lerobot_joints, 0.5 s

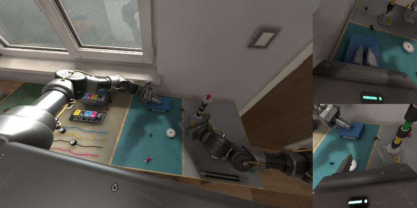R joints 46 40 -99 131 28 -63 -133, 452 -89 116, 70 43 -57, 53 -85 0, 78. L joints 70 30 -106 68 -15 32 -124, 610 99 55, 9 -84 -54, -99 -11 0, 13. Torso joints 748. Base. Head 12 53. Camera 122 15 676, 59 12 -80, 21 -98 0
{"right_j1.pos": 46.1, "right_j2.pos": 40.4, "right_j3.pos": -98.9, "right_j4.pos": 131.3, "right_j5.pos": 27.6, "right_j6.pos": -63.0, "right_j7.pos": -133.1, "right_grip.pos": 71, "left_j1.pos": 69.6, "left_j2.pos": 30.0, "left_j3.pos": -106.4, "left_j4.pos": 68.2, "left_j5.pos": -14.6, "left_j6.pos": 31.7, "left_j7.pos": -124.4, "left_grip.pos": 12, "t1.pos": 748.3, "forward.pos": 0.0, "left.pos": 0.0, "turn_left.pos": 0.0, "pan.pos": 11.9, "tilt.pos": 53.1}

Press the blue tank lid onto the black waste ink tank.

{"right_j1.pos": 46.0, "right_j2.pos": 40.4, "right_j3.pos": -98.9, "right_j4.pos": 131.2, "right_j5.pos": 27.6, "right_j6.pos": -62.9, "right_j7.pos": -133.1, "right_grip.pos": 71, "left_j1.pos": 69.0, "left_j2.pos": 29.6, "left_j3.pos": -106.4, "left_j4.pos": 67.1, "left_j5.pos": -14.2, "left_j6.pos": 32.2, "left_j7.pos": -124.8, "left_grip.pos": 0, "t1.pos": 748.6, "forward.pos": -0.1, "left.pos": 0.0, "turn_left.pos": 0.0, "pan.pos": 11.9, "tilt.pos": 53.1}
